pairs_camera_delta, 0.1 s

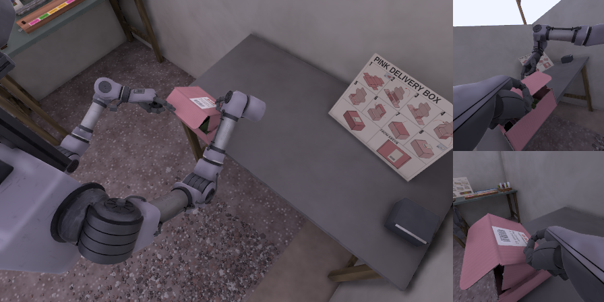R -32 -144 1055, -55 45 70, 2 -83 55, 0, tips 32 78 94, 26 110 121, 5 40 64, -11 38 58, -27 36 54. L -268 -150 1069, 47 60 65, -87 41 26, 0, tips 33 -78 95, 26 -110 121, 5 -40 64, -11 -37 59, -27 -36 55. Base. Camera 1810, -6 -47 -88

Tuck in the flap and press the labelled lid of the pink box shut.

R: position x=-19 y=-3 z=+7 rotation rx=+3.4 ry=-4.8 rz=-1.1 thumb thumb_x=+0 thumb_y=+0 thumb_z=+0 index index_x=+0 index_y=+0 index_z=+0 middle middle_x=+0 middle_y=+0 middle_z=+0 ring ring_x=+0 ring_y=+0 ring_z=+1 little little_x=+0 little_y=+0 little_z=+0 | L: position x=+22 y=-10 z=+1 rotation rx=+0.2 ry=-3.3 rz=+3.4 thumb thumb_x=+1 thumb_y=+0 thumb_z=+0 index index_x=+0 index_y=+0 index_z=+0 middle middle_x=+0 middle_y=+0 middle_z=+0 ring ring_x=+0 ring_y=+0 ring_z=+0 little little_x=+0 little_y=+0 little_z=+0 | base forward=+0 left=+0 turn_left=+0.0
